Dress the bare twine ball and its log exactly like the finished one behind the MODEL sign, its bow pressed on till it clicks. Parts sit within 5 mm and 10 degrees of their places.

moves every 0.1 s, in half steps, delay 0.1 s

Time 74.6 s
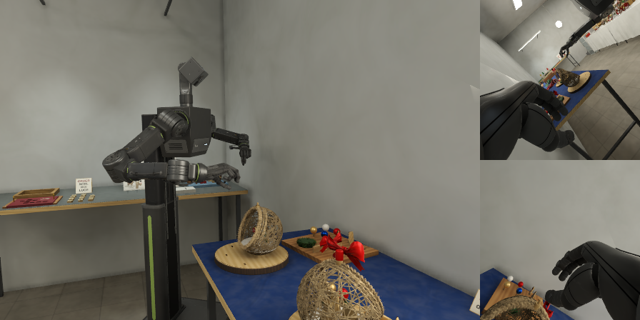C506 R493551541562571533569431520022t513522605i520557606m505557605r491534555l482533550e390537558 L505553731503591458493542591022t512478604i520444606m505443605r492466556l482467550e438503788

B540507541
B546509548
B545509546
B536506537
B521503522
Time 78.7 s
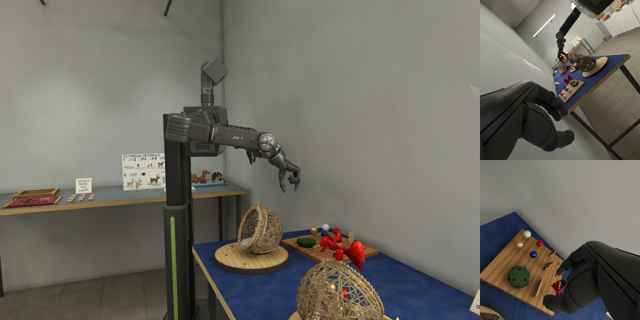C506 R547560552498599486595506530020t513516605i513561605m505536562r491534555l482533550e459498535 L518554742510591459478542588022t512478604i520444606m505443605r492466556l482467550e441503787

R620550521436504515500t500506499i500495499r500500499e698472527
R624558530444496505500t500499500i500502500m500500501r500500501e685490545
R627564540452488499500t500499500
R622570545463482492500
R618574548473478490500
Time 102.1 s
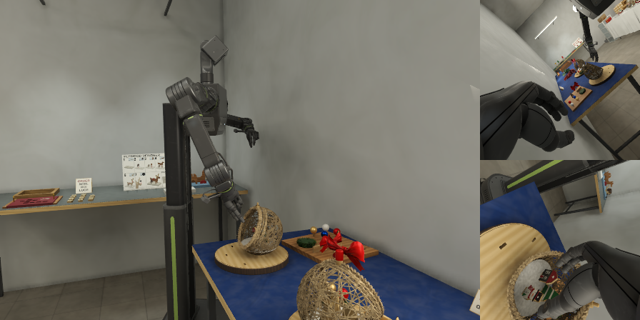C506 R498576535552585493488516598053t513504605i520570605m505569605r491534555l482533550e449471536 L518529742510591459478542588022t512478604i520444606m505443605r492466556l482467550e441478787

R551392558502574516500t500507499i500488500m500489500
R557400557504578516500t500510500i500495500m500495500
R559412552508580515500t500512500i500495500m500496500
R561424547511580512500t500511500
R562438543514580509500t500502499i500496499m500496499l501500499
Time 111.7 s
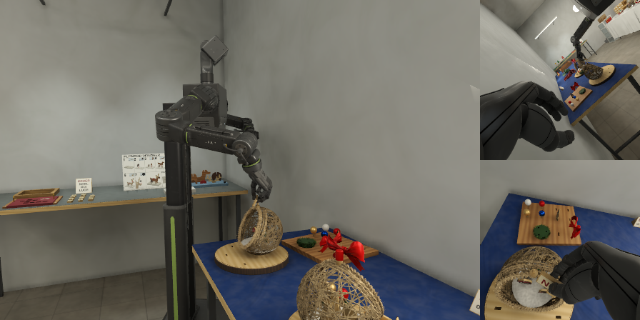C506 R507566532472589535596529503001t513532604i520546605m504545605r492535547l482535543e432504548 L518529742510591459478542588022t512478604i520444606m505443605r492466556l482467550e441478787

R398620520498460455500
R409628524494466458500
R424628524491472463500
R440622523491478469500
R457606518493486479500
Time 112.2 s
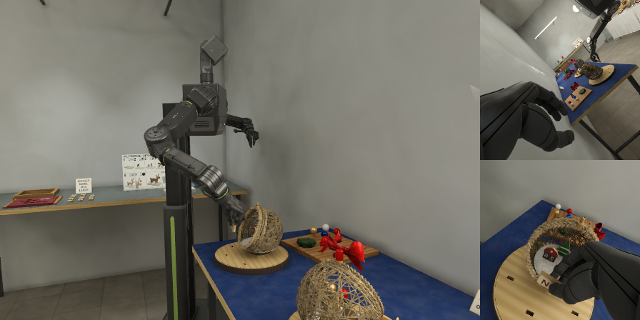C506 R489590535490595529596502527001t513532604i520546605m504545605r492535547l482535543e425519562 L518529742510591459478542588022t512478604i520444606m505443605r492466556l482467550e441478787

R472588513495490487500
R485562508
R493540504
R498522500
hold
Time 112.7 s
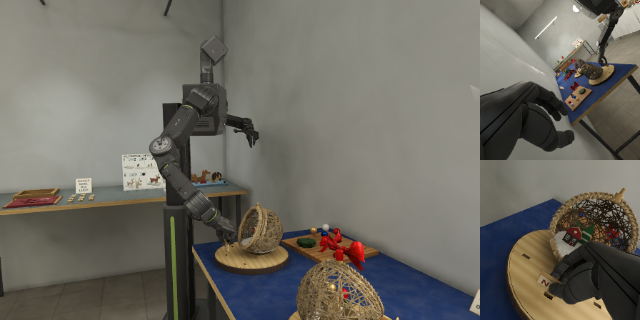C506 R485604537497596526595495532001t513532604i520546605m504545605r492535547l482535543e429525566 L518529742510591459478542588022t512478604i520444606m505443605r492466556l482467550e441478787

R500504500
hold
hold
R500500500501500498500
R498500500504500489500
R496502499506500480500
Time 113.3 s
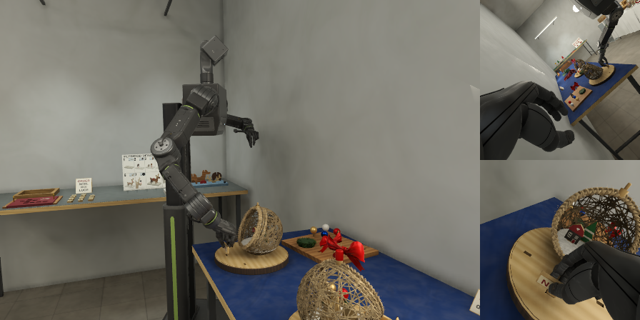C506 R485605537497596526594494532001t513532604i520546605m504545605r492535547l482535543e429526566 L518529742510591459478542588022t512478604i520444606m505443605r492466556l482467550e441478787

R493504497508500473500
R493504497510500473500e521512501
R496504499508502480500
R498504499e510498489
R500506498e506496490
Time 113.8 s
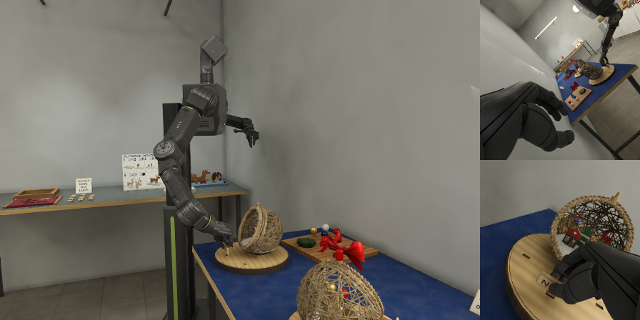C506 R484606537511594531593479531001t513532604i520546605m504545605r492535547l482535543e432528567 L518529742510591459478542588022t512478604i520444606m505443605r492466556l482467550e441478787

R500506498
hold
R498504499
hold
R496502499
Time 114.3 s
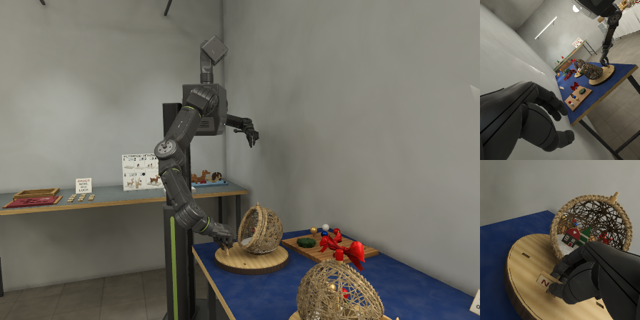C506 R484607537513594531592477531001t513532604i520546605m504545605r492535547l482535543e433527566 L518529742510591459478542588022t512478604i520444606m505443605r492466556l482467550e441478787

R500504500497498507500
R504504501495500515500
R509506504493500522500
R512506505493500524500
R509506504494500520500
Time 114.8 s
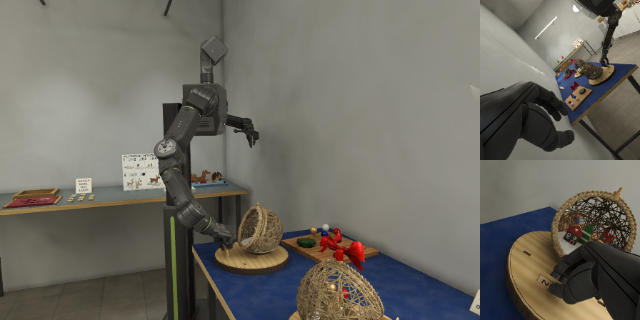C506 R484608537505595529594485531001t513532604i520546605m504545605r492535547l482535543e432526565 L518529742510591459478542588022t512478604i520444606m505443605r492466556l482467550e441478787

R509506502495500515500
hold
R502502500
hold
hold
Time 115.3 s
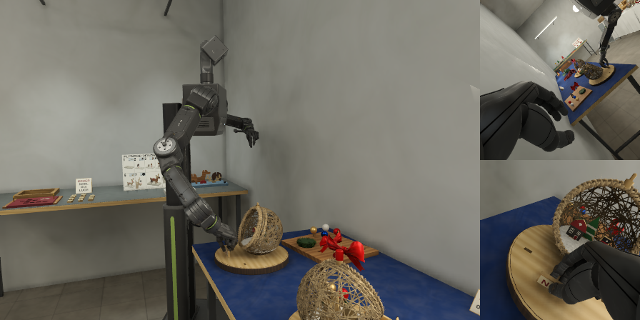C506 R485609537497596527595494532001t513532604i520546605m504545605r492535547l482535543e432525564 L518529742510591459478542588022t512478604i520444606m505443605r492466556l482467550e441478787

hold
Rt501517493i498490496m500491496r499501500
R500500502
hold
hold
hold
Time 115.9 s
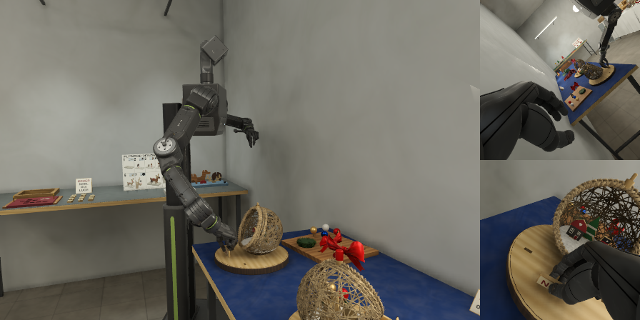C506 R485609538497596527595494532001t513532604i521545605m505545605r491536547l482535543e432525564 L518529742510591459478542588022t512478604i520444606m505443605r492466556l482467550e441478787

Rt500509497i498495498m500496498
Rt500501500i500501500m500500501
Rt500499500m500501500
Rt500499500i501502500m500502500
Rt500498499i500502499m500502499
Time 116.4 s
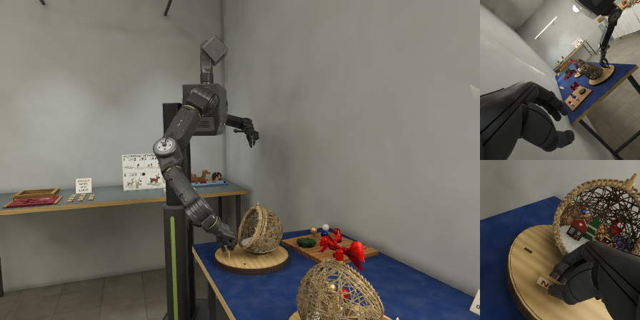C506 R485609538497596527595494532004t512529605i521546605m505546606r491536547l482535543e432525564 L518529742510591459478542588022t512478604i520444606m505443605r492466556l482467550e441478787

Rt500498500i500503500m500503500
Rt500493500i500508500m500508500r500500501l500499503
Rt500495500i500507501r500498505
Ri499505500r500499504l501499505
Ri499502500
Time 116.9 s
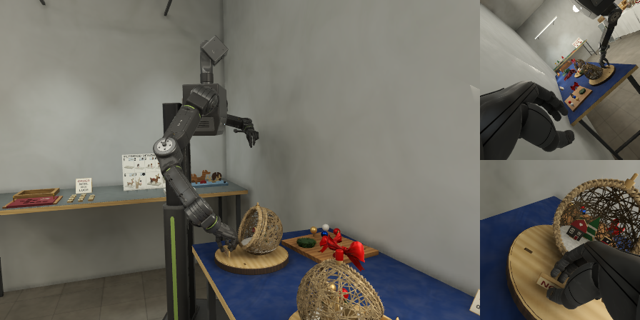C506 R485609538497596527595494532018t512524604i521554605m505554606r491534550l481534545e432525564 L518529742510591459478542588022t512478604i520444606m505443605r492466556l482467550e441478787

Rr500500502l500500502
Rl500500501
R500496500r500500502l500500501
R501490498499500502500
R503476493499502502500r500500502l500500501
R504460489499504504500
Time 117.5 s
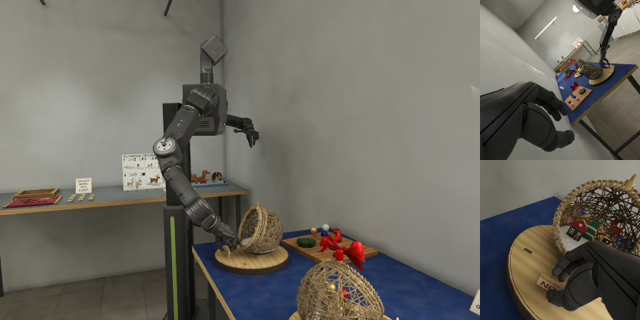C506 R485608537497596527595494532019t512523604i520555605m505555606r491535554l482534549e431524564 L518529742510591459478542588022t512478604i520444606m505443605r492466556l482467550e441478787

R503450487499506504500
R503450485
R502460489499504502500r500499501
hold
hold
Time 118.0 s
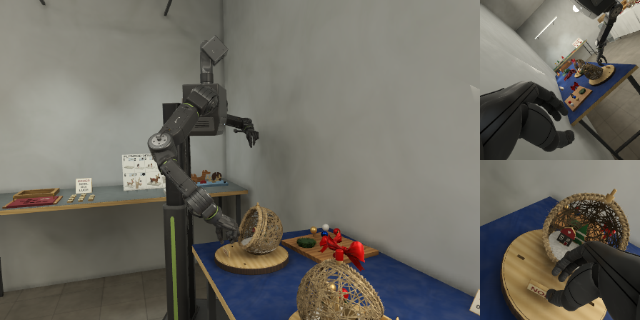C506 R486600535495597526596497529019t512523604i520555605m505555606r491534555l481534549e426520562 L518529742510591459478542588022t512478604i520444606m505443605r492466556l482467550e441478787

hold
hold
hold
R500486508500502502500t500494500i500506500m500506499
R500472516501504506500t500488500i500512500m500512499
R498446533503510514500t500484500i500516500m500516500
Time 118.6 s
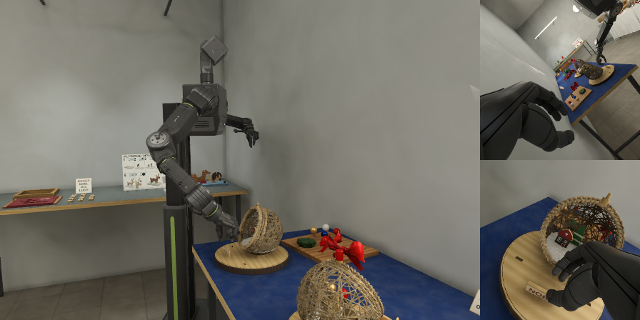C506 R486598535495596526596498528025t512521604i520558605m505558605r491533556l481534549e424518562 L518529742510591459478542588022t512478604i520444606m505443605r492466556l482467550e441478787

R499424549505516521500t500482500i500517500m500517500
R504402569507524529500t500484500i500515500m500515500e434434501
R509390582506530535500m500510500e440450514
R517386589506538542500e451474526
R523386589503544547500e469480516
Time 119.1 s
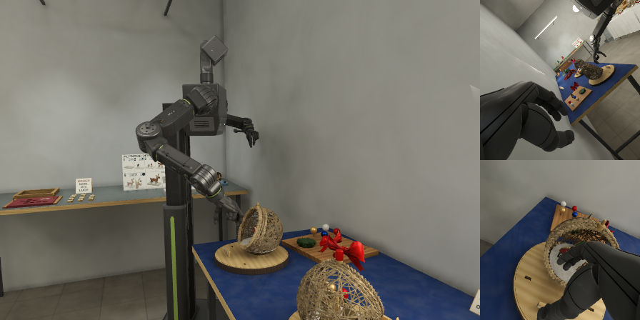C506 R486582547482594530598514515070t512498604i520581605m505581605r491533556l481534549e413508563 L517529742510591459478542588022t512478604i520444606m505443605r492466556l482467550e441478787

R533394587499552549500e490478494
R544406582495556548500e515472468
R557422577493562547500e542470443
R566440571488564544500e569490436
R578462562483566539500e598498428
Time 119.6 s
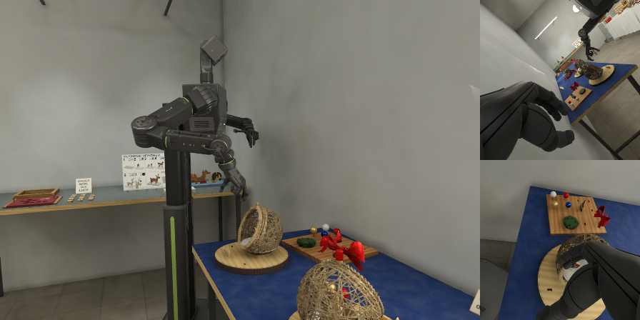C506 R493562564465586538588544482072t512497604i520581605m505581605r491533556l481534549e416504558 L517529742510591459478542588022t512478604i520444606m505443605r492466556l482467550e441478787

R588480551477568534500e628484414
R593498538475566526500e649460409
R592514525472562521500e663446414
R583524513473554515500e655446435
R572528501474546510500e636458458
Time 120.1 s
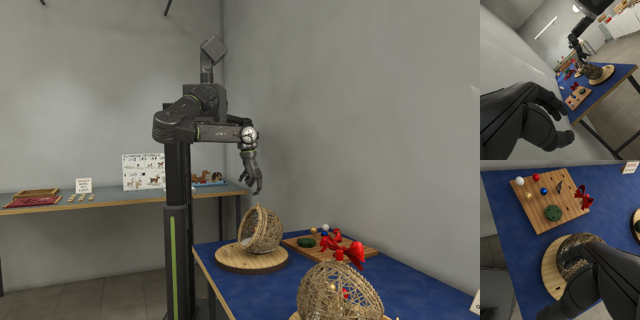C506 R510560573463584541561555442071t512497604i520581605m505581605r491533556l481534549e444498541 L518529742510591459478542588022t512478604i520444606m505443605r492466556l482467550e441478787

R563528495477540506500e613468475
R556528493480536503500e602474486
R554532493480532501500e599476493
R559538490477534499500e605480500
R567546488475534498500e613488510
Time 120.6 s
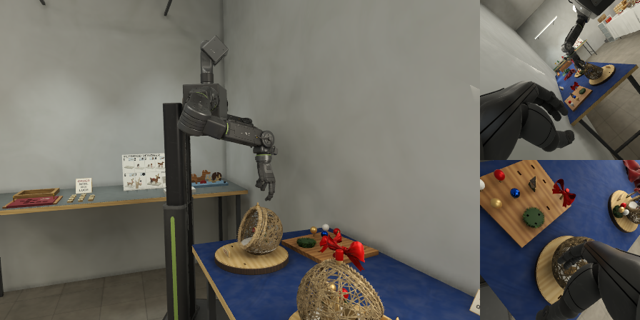C506 R523567573470588536541546421071t512497604i520581605m505581605r491533556l481534549e466494538 L518529742510591459478542588022t512478604i520444606m505443605r492466556l482467550e441478787

R577554486470536495500e620496521
R590564481465538492500e627506534
R599576477460540489500e631520549
R604586471459542485500e633528565
R604592469459540481500e629532578
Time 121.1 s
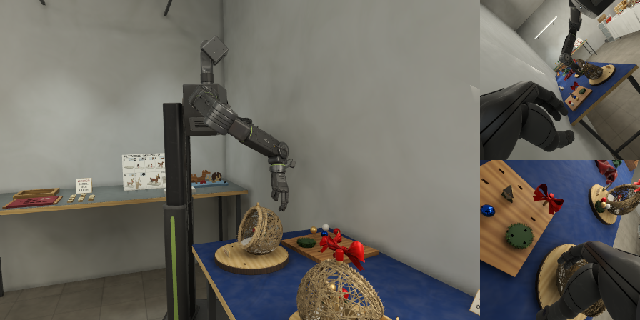C506 R539580570481595524519528406071t512497604i520581605m505581605r491533556l481534549e490496545 L518529742510591459478542588022t512478604i520444606m505443605r492466556l482467550e441478787

R599596466462536478500e620536589
R591596468466530477500e601550595
R574592472473524482500e574560594
R553584479480516486500e551564587
R528568487488510491500e530554567
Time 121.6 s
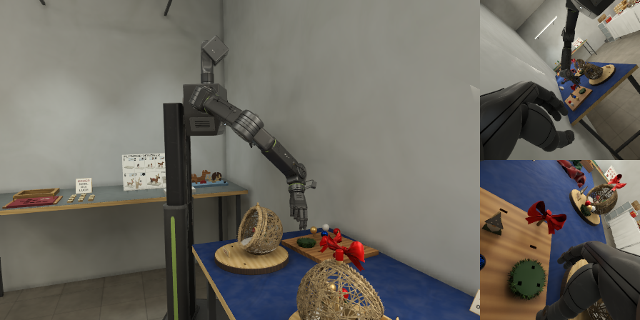C506 R558598563496600504499504400071t512497604i520581605m505581605r491533556l481534549e509505562 L518529742510591459478542588022t512478604i520444606m505443605r492466556l482467550e441478787

R511550493
R501532498
R498516500
hold
hold
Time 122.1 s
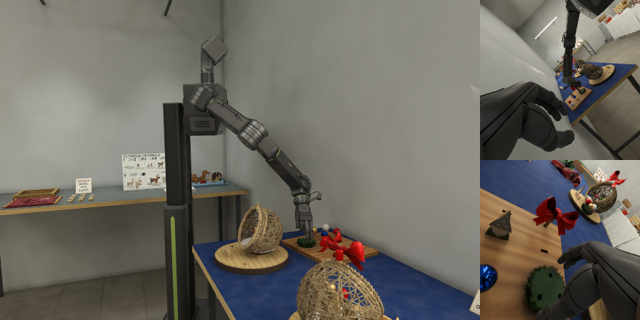C506 R561606561499600500496500400071t512497604i520581605m505581605r491533556l481534549e511510568 L518529742510591459478542588022t512478604i520444606m505443605r492466556l482467550e441478787

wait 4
R496500499
hold
hold
hold
R497506497
R497512495
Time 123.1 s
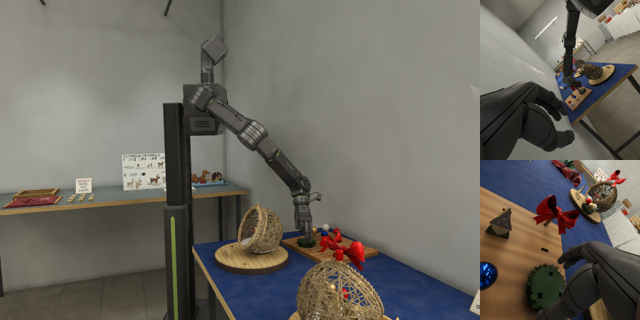C506 R561607562499600500496500400071t512497604i520581605m505581605r491533556l481534549e510510568 L518529742510591459478542588022t512478604i520444606m505443605r492466556l482467550e441478787

R497522495
R497528497500500498500
R498528499
R498520499
R498512499
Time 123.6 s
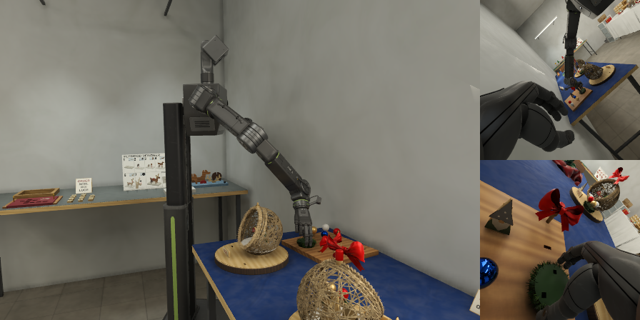C506 R561611561500600500496500400071t512497604i520581605m505581605r491533556l481534549e510514571 L518529742510591459478542588022t512478604i520444606m505443605r492466556l482467550e441478787

hold
hold
hold
hold
Rt500506500i500495500m500495500l501499501
hold
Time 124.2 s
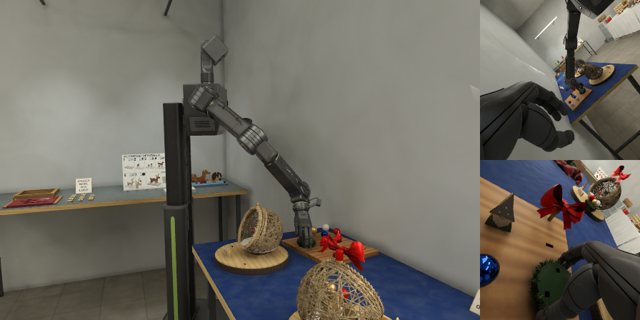C506 R561612561500600500496500400069t512498604i520580605m505580605r491533556l482533550e510514572 L518529742510591459478542588022t512478604i520444606m505443605r492466556l482467550e441478787

Rt500506500i500495500m500495500
Rt500505500i500495500m500495500
Rt500501500i500495500m500495500
Ri500495500m500495500
Rt500502500i500499500m501500500
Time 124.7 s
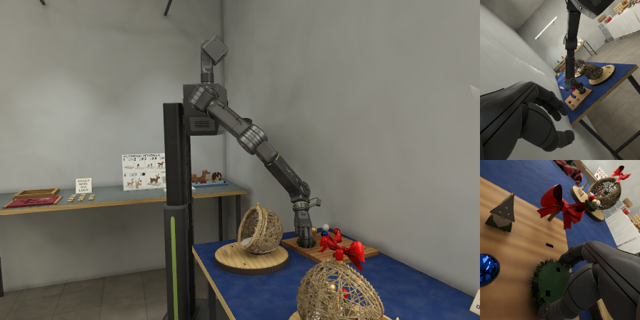C506 R561612561500600500496500400058t512502604i520573605m505573605r491533556l482533550e510514572 L518529742510591459478542588022t512478604i520444606m505443605r492466556l482467550e441478787

Rt501510500i500498500m500498499r500501499l500500499
Rt501516500i500496500m500496499r500500497l500500498
Rt501518499i499493500m500493499l501500498
R500498498i499492500l501500498
R500496498t501517499i499491500m500492499r500500498l501500498
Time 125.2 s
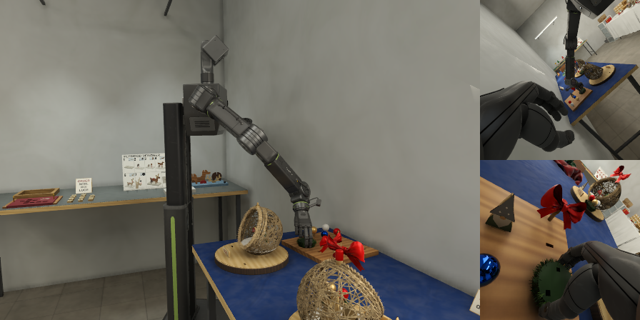C506 R561612561500600500496500400056t513504604i520573605m505573605r491533553l483533548e510514572 L518529742510591459478542588022t512478604i520444606m505443605r492466556l482467550e441478787

R500492498r500500498
R498486499r500500498l500500498
R498478499r500500498l500500498
R498470499
R498468499r500500498l500501498
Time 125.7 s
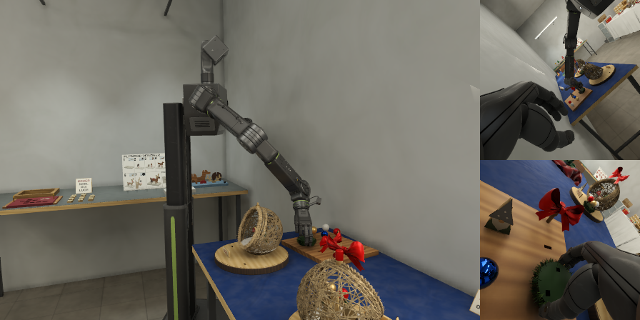C506 R561609561500600500496500400055t513504604i520572605m505573605r492533550l482533545e510512570 L518529742510591459478542588022t512478604i520444606m505443605r492466556l482467550e441478787

R498470499
R500478500
Rr500501499l500501499
hold
R498498500
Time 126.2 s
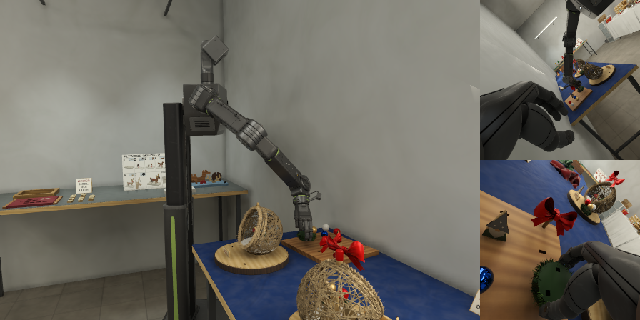C506 R561606561500600500496500400055t513504604i520572605m505573605r492534548l482534543e510510567 L518529742510591459478542588022t512478604i520444606m505443605r492466556l482467550e441478787

hold
Rr500501499
hold
R497496495
R495492489499498502500
R493484469497492505500
R487478444494482510500e491476471
R477476413493472514500e479468456
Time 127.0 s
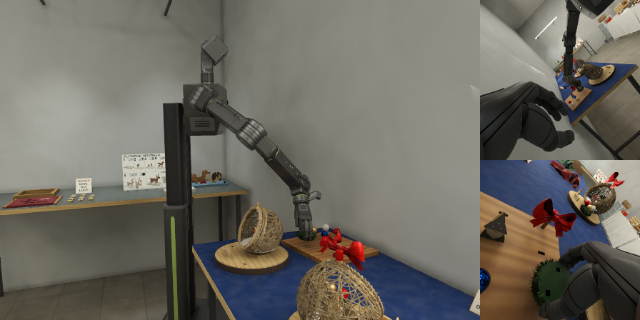C506 R560604558499600499498499400055t513504604i520572605m505573605r492535547l482535543e509508565 L518529742510591459478542588022t512478604i520444606m505443605r492466556l482467550e441478787

R467476388494462520500e469462446
R459476368497452523500e459460438
R448478360500446525500
R440478360504442524500
R432480362507438523500
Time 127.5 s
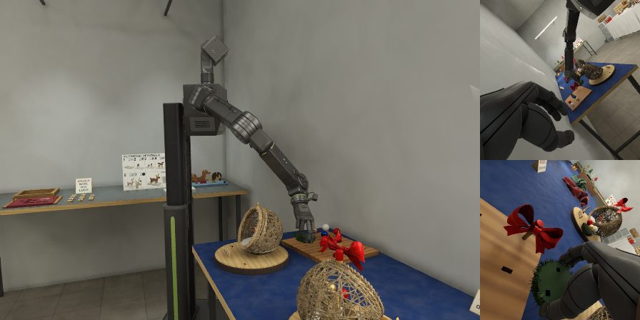C506 R554600536486599494527498404055t513504604i520572605m505573605r492535547l482535543e500501553 L518529742510591459478542588022t512478604i520444606m505443605r492466556l482467550e441478787

R421482367513436520500
R411484375516432517500
R396486389519430512500e409454447
R379490407522428505500e411454453
R367496431524428496500e400462460
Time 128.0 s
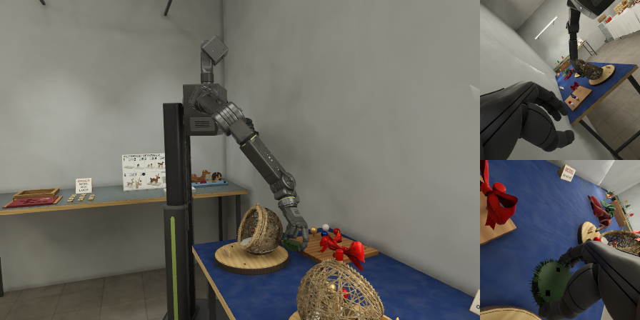C506 R539597513476597495561511422055t513504604i520572605m505573605r492535547l482535543e488494544 L518529742510591459478542588022t512478604i520444606m505443605r492466556l482467550e441478787

R356502458522430487500
R365508487518440481500
R388508506514454480500
R413506516510466481500
R430504519506474482500
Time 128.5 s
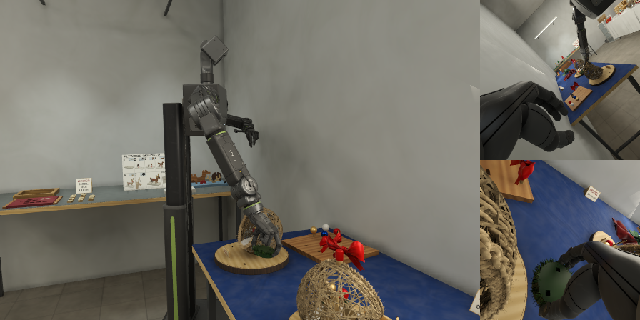C506 R513599505485599500590513459055t513504604i520572605m505573605r492535547l482535543e464490537 L518529742510591459478542588022t512478604i520444606m505443605r492466556l482467550e441478787

R439504519502478483500
R438512525502480483500
R438520531502480481500
R447522529501484485500
R464522521500490490500t500517499i500492500r500501499l500501500
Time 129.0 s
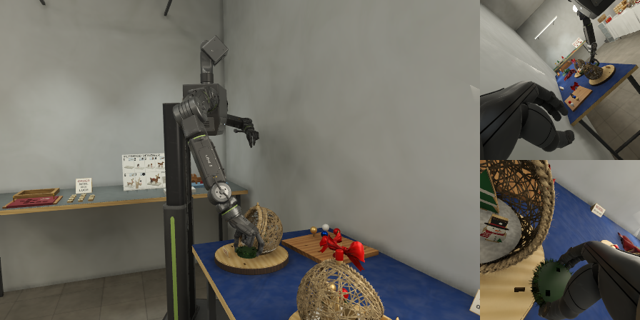C506 R501601510497600501596503474055t513504604i520572605m505573605r492535547l482535543e456491538 L518529742510591459478542588022t512478604i520444606m505443605r492466556l482467550e441478787

R480516513501494494500
hold
hold
hold
hold
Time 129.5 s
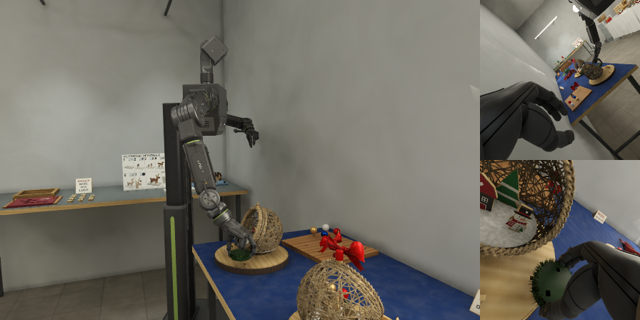C506 R498604512501600501597499477055t512504604i521572605m505573605r492536547l482535543e455493538 L518529742510591459478542588022t512478604i520444606m505443605r492466556l482467550e441478787

hold
hold
hold
R500498502
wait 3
R504502507
R507508513
R513514520500502500500
R516518525
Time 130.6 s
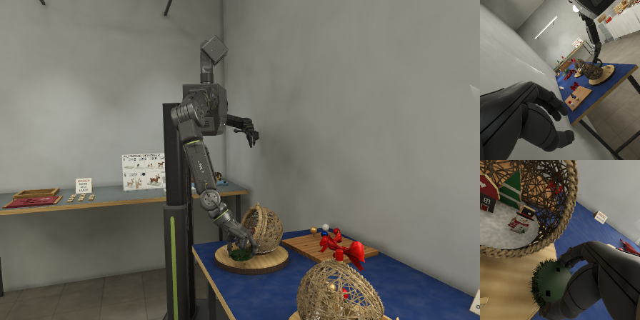C506 R499605513501600501597499477055t512504604i521572605m505573605r492536547l482535543e455494538 L518529742510591459478542588022t512478604i520444606m505443605r492466556l482467550e441478787

R516516523t502517499
R512514518500502500500
hold
hold
hold
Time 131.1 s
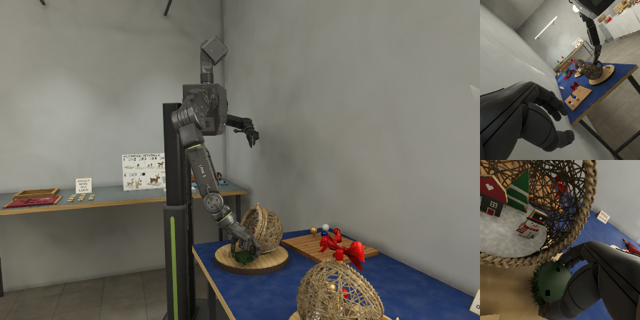C506 R501607517501600501597500476055t513504604i521572605m505573605r492536547l482535543e455496539 L518529742510591459478542588022t512478604i520444606m505443605r492466556l482467550e441478787

hold
R500498500500500498500
R498500499502500491500
R496500499505498485500
R493502497506498480500
R493502497506498480500
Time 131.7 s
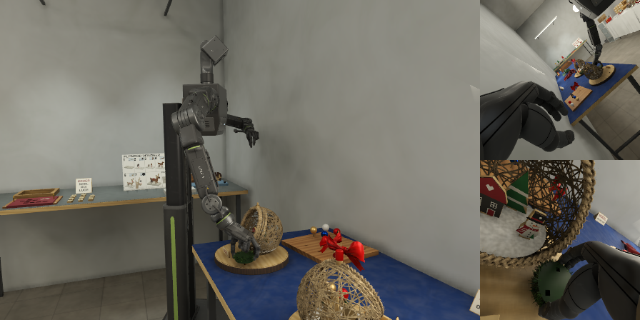C506 R501607516507600503597494477055t513504604i521572605m505573605r492536547l482535543e455498540 L518529742510591459478542588022t512478604i520444606m505443605r492466556l482467550e441478787

R494506499505498485500
R496508501
R496506501
R496504501
hold
